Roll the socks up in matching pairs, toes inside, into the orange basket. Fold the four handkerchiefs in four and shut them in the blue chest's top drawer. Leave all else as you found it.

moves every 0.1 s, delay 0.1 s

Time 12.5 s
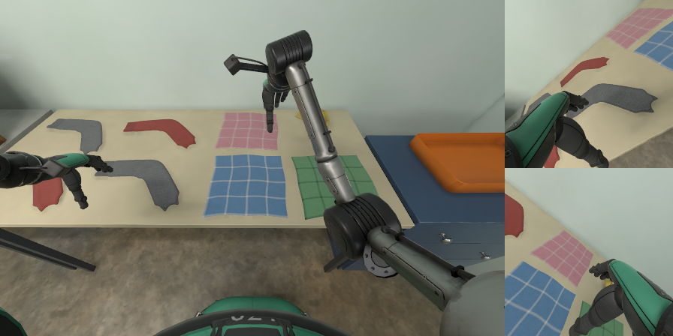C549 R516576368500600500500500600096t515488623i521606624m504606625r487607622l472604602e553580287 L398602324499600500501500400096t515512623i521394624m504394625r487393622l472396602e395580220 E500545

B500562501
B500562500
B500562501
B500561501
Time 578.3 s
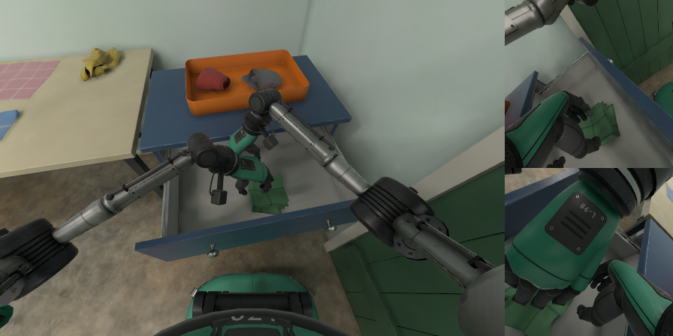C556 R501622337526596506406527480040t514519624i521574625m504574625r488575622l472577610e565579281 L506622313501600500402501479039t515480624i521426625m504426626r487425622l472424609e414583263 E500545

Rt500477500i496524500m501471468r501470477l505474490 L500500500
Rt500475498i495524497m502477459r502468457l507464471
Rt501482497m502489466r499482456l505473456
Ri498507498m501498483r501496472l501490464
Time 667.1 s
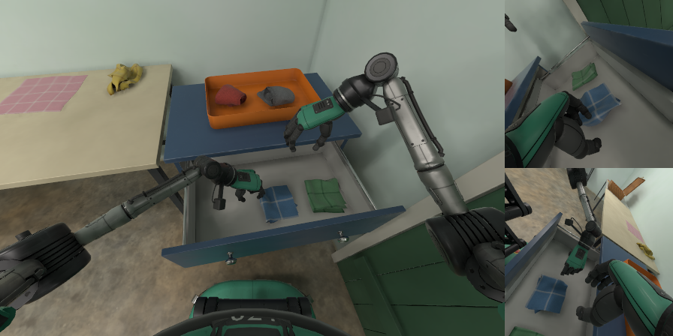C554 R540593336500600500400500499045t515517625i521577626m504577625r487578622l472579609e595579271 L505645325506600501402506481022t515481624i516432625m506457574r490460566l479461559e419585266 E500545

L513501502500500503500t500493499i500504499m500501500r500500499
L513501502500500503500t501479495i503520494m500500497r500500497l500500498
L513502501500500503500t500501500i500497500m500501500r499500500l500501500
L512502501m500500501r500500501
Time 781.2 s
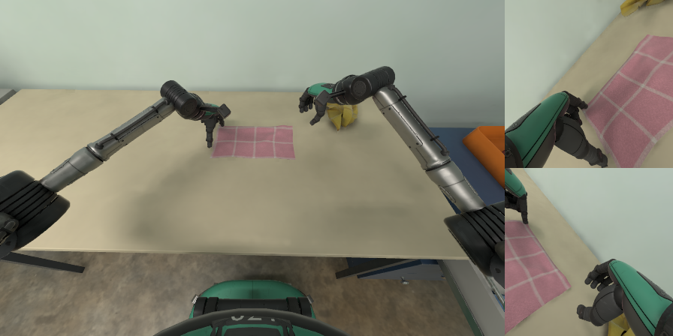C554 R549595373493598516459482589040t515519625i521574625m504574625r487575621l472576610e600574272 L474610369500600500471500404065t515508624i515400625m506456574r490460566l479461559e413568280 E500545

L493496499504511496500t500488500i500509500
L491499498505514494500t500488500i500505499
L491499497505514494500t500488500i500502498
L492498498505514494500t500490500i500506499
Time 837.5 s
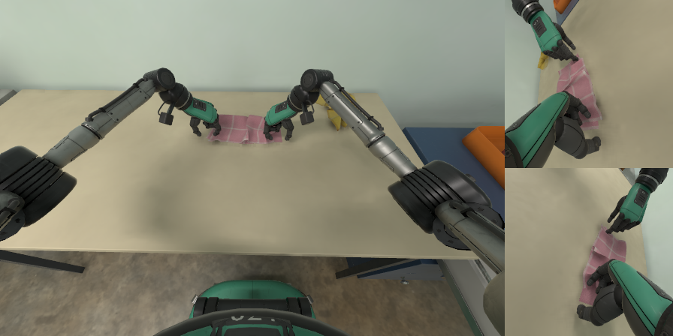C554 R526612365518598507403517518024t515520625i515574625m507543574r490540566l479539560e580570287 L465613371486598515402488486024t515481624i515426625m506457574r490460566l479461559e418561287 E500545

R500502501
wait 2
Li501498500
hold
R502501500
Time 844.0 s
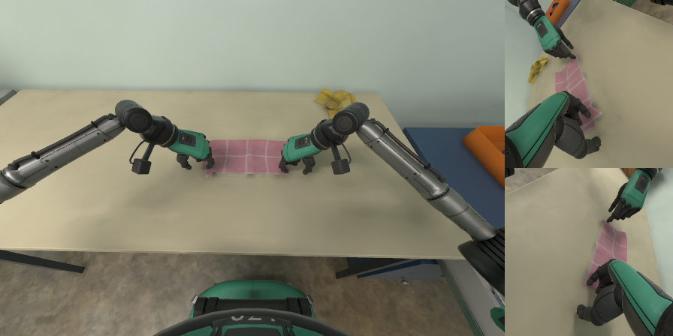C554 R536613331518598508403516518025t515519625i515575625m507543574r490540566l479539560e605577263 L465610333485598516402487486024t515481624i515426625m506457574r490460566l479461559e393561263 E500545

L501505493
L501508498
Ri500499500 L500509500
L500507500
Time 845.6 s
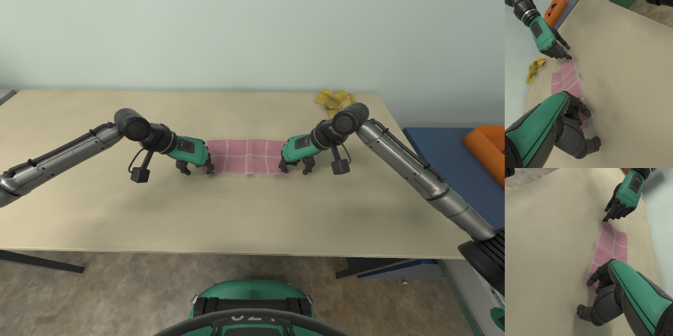C554 R536613331518598508403516518024t515519625i515574625m507543574r490540566l479539560e605577264 L464613331486598516402488486026t515481624i516423625m506457574r490460566l479461559e391561261 E500545

L493500504
L494500504i499502500
Ri501500500 L494499504
L494499504i499502501
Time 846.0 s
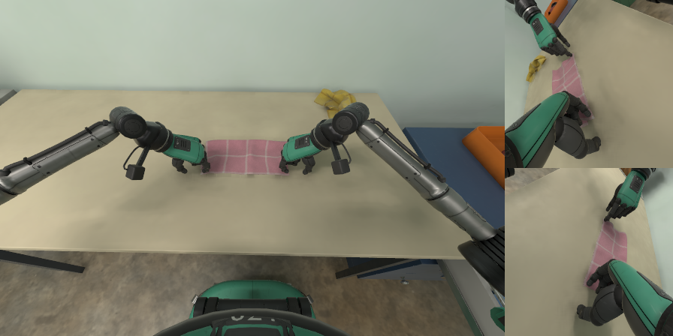C554 R536612331518598508403516518024t515519625i515574626m507543574r490540566l479539560e605577264 L461613332485598515402487486025t515481624i515424625m506457574r490460566l479461559e391561260 E500545

L495500503i500501500
L497500501
hold
hold
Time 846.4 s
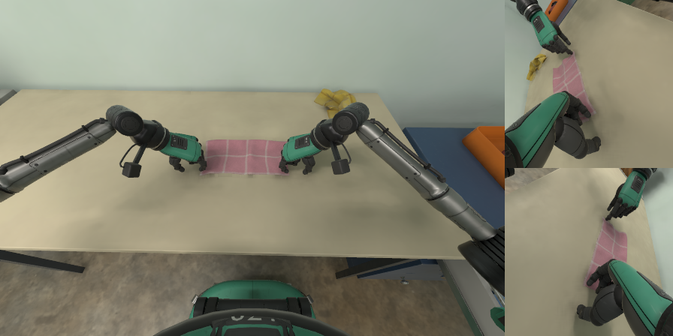C554 R536613331518598508403516518024t515519625i515574626m507543574r490540566l479539560e605577264 L459613333485598515402487486024t515481624i515426625m506457574r490460566l479461559e391560260 E500545

Ri501500500
R501501500 L500498501
R501496500 L500493500
R500491499 L500488500
R500486500i499500500 L500486500
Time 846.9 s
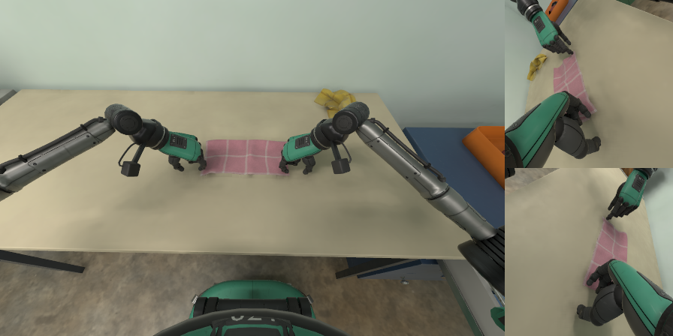C554 R537612331518598507403517518024t515519625i516574626m507543574r490540566l479539560e605577264 L459611333485598515402487486024t515481624i515426625m506457574r490460566l479461559e391560260 E500545

R500485500 L500486500
R500486500 L500486500
R500487500 L503487502t500504500i500496500
R499489500502498502500 L510489510498500498500t500505500i500495500
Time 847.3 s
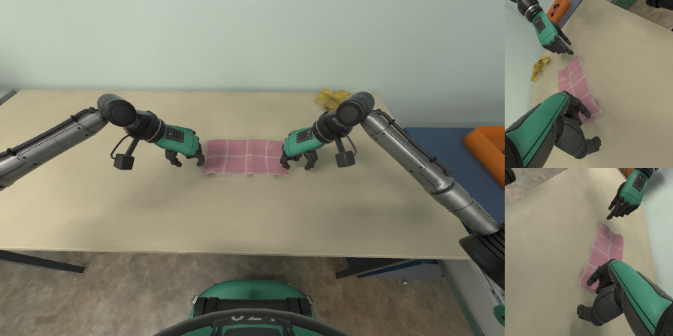C554 R537606330519598507403517518024t515519625i515574626m507543574r490540566l479539560e605576265 L459606333485598516402487486024t515481624i515426625m506457574r490460566l479461559e390558260 E500545

R498490500504496504500 L516492517496500496500
R499492499505496505500 L519493520495500496500
R499492499505496504500 L520493520496500496500
R499492499505496504500 L519493520496499496500
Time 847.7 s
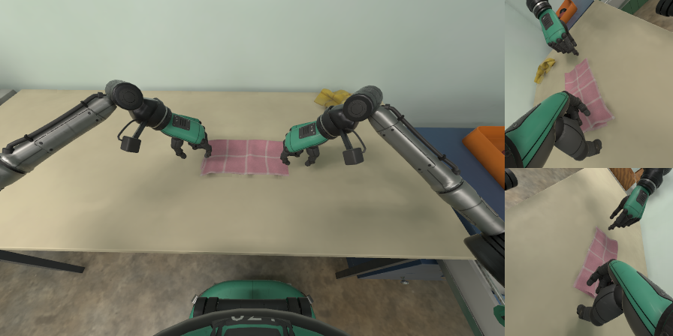C554 R536602331514598513402512514024t515519625i515574626m507543574r490540566l479539560e606575264 L465602339489599511401491487031t515485624i515421625m506457574r490460566l479461559e396560267 E500545

R499492499504496504500 L519492520496499496500
R499492500504496504500 L519492520496500496500
R499492500505496504500 L519493520497500496500
R499492499505496504500 L519493519497500496500
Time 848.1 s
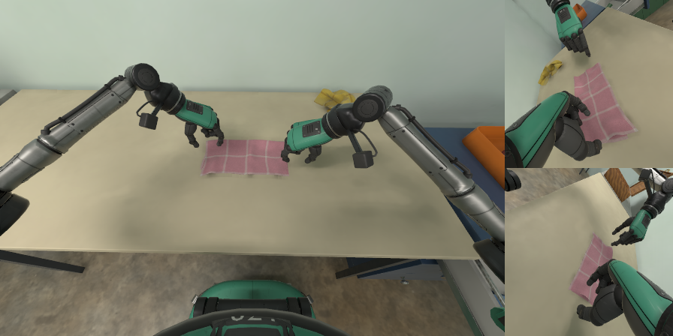C554 R535599331507598520401506509024t515519625i515574626m507543574r490540566l479539560e608575262 L473599347495600504401496487032t515486624i515421625m506457574r490460566l479461559e405562277 E500545

R499493499504496504500 L517493517497500497500
L510496510
R500499500
hold
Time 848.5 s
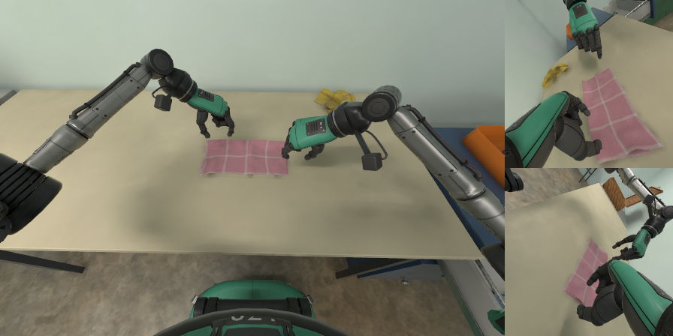C554 R534596331501597526400500504024t515519625i515574626m507543574r490540566l479539560e610575260 L480596354500600500401500487032t515486624i515421625m506457574r490460566l479461559e413561284 E500545

hold
hold
L507503504500502500500i500499500
L515506507500503500500t500503500i500497500
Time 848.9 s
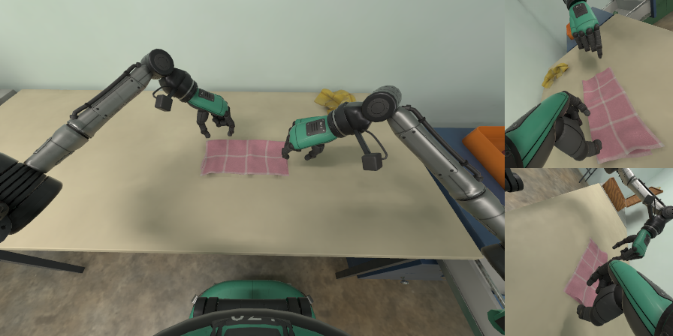C554 R535596331501597525400500504024t515519625i515574626m507543574r490540566l479539560e610575260 L480596354500600500401500487032t515486624i515421625m506457574r490460566l479461559e413561284 E500545

L520508509500504500500
L520508509500505500500
L519507509500505499500
L519507509500505499500
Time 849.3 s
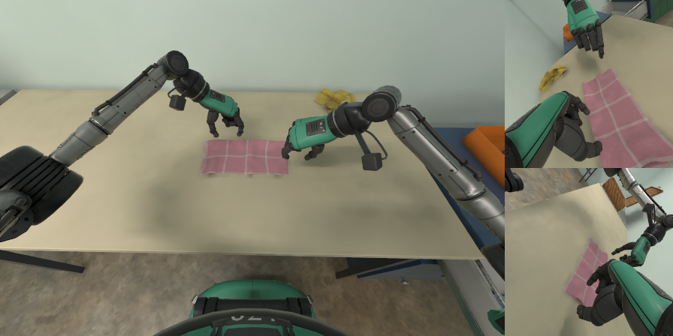C554 R535596331501597525400500504024t515519625i515574626m507543574r490540566l479539560e610575260 L486599357500600500400500492035t515488624i515418625m506457574r490460566l479461559e421562288 E500545

L519507509500504500500
L518507508501504500500
L514508506
L509509504
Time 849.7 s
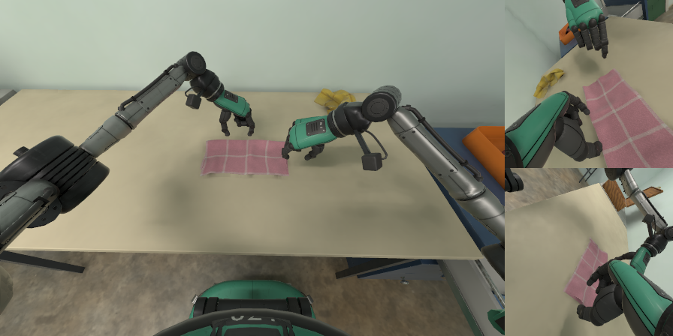C554 R535596331501597525400500504024t515519625i515574626m507543574r490540566l479539560e610575260 L495603361500600499400500499036t515488624i515418625m506457574r490460566l479461559e430561292 E500545

L506509503
L506509502
L506509502
L506508502
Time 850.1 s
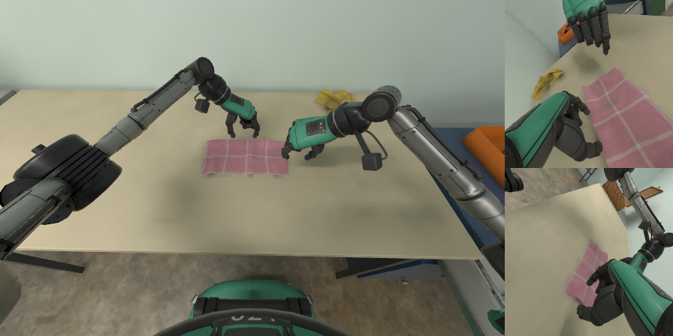C554 R535596331501597525400500504024t515519625i515574626m507543574r490540566l479539560e610575260 L498607363501600500400501500036t515488624i515418625m506457574r490460566l479461559e435561293 E500545

L504505501
hold
L500500500
hold
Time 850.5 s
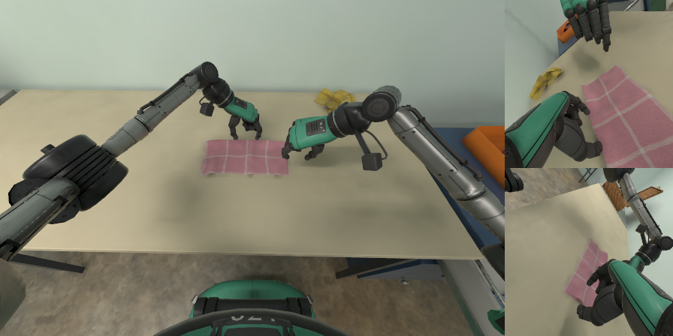C554 R535596331501597525400500504024t515519625i515574626m507543574r490540566l479539560e610575260 L500609363501600500400501500036t515488624i515418625m506457574r490460566l479461559e437562293 E500545

hold
L501502499500501500500
L501505497
L501507496
L500506496500500501500
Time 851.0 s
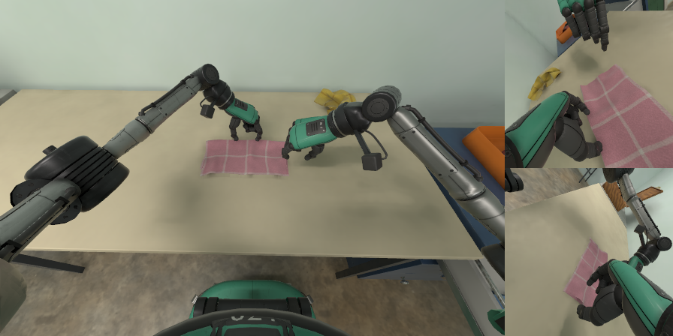C554 R535596331501597525400500504024t515519625i515574626m507543574r490540566l479539560e610575260 L500611363501600500400501501036t515488624i515418625m506457574r490460566l479461559e437562293 E500545

L500506498
L500507499
hold
hold
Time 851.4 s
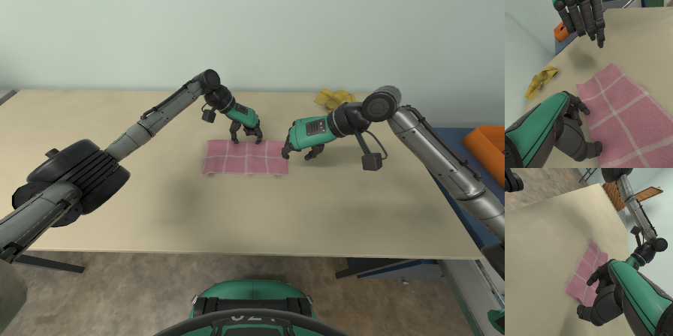C554 R535596331501597525400500504024t515519625i515574626m507543574r490540566l479539560e610575260 L500614362500600500400500501036t515488624i515418625m506457574r490460566l479461559e437563292 E500545

L500500500
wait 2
L500501500
L500503500
L500504499
L500505499
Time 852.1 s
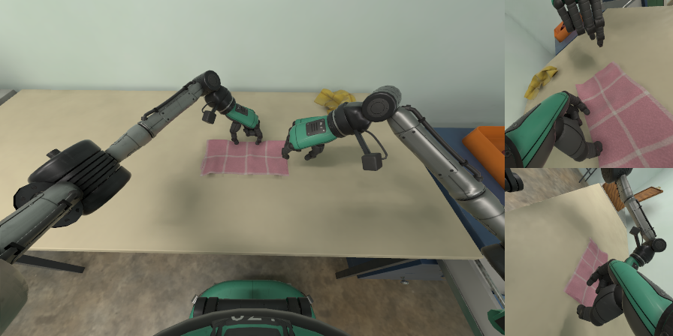C554 R535596331501597525400500504024t515519625i515574626m507543574r490540566l479539560e610575260 L500614362500600500400500501036t515488624i515418625m506457574r490460566l479461559e437564293 E500545

hold
Li500499500
hold
Li501498500
Li501498501
Lt501500500
hold
Li500497500
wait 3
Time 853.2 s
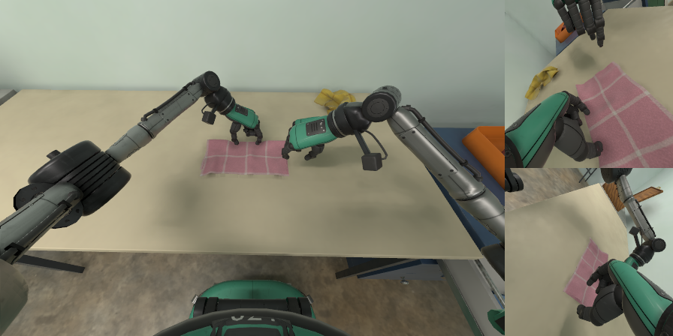C554 R535596331501597525400500504024t515519625i515574626m507543574r490540566l479539560e610575261 L500614362501600500400501501036t515489624i515419626m506457574r490460566l479461559e437564293 E500545

Li500497501
hold
hold
Li501496500
hold
L500505500500500501500
Li500496500
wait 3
Lt499500500
L500504499
hold
hold
L500504500499501500500t500500501
Li499498500
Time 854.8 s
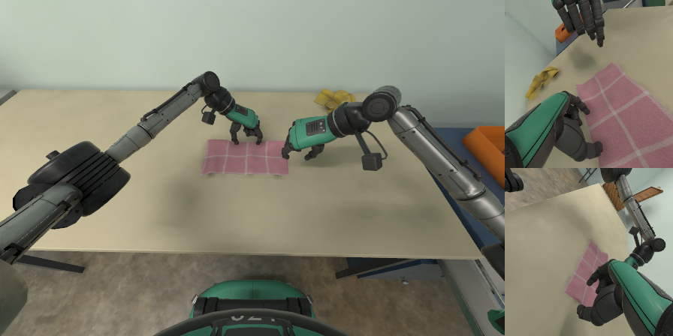C554 R535596331501597525400500504024t515519625i515574626m507543574r490540566l479539560e610575261 L500614362501600500400501501037t515489624i515417625m506457574r490460566l479461559e437564292 E500545

L500505500500500501500i499498500
L499505500t500494500i500506500m500500499
Lt501486498i502514499m500500497r500500498l500499498
Lt502476496i503524497r500500497l501500497
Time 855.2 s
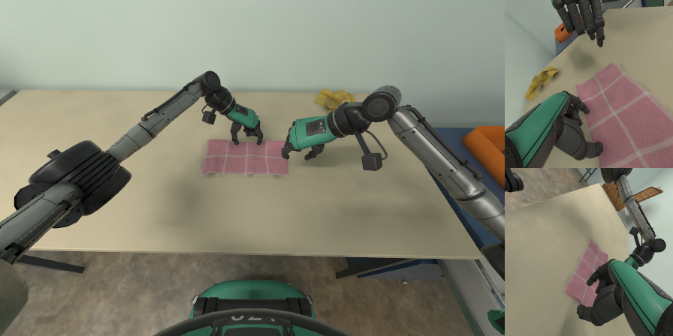C554 R535596331501597525400500504024t515519625i515574626m507543574r490540566l479539560e610575261 L501614362501600500400501501038t515489625i514415626m506457574r490460566l479461559e437564293 E500545

Lt502476495i503524495m500500497r500500497l501499497
Lt501479495i502522495m500500497r500500497l501499498
Lt501484496i501516496m500500497r500500497l500500498
L500503499t501488497i501511497m500500497l500500498
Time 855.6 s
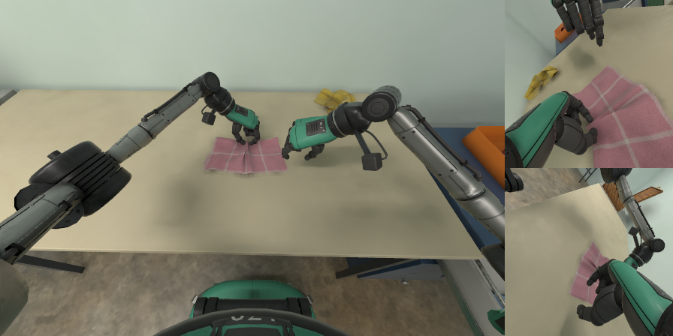C554 R535596331501597525400500504024t515519625i515574626m507543574r490540566l479539560e610575260 L500615362501600500400501501000t516463620i518442621m507456570r490460562l479460556e437564292 E500545

Lt501488496i501511496m500500497r500499497l500500498
L500504500t502486495i502513495m500500497l500499498
L499505500t502486495m500500497r500499497l500499498
Lt502485495i502514495m500500497l500499498
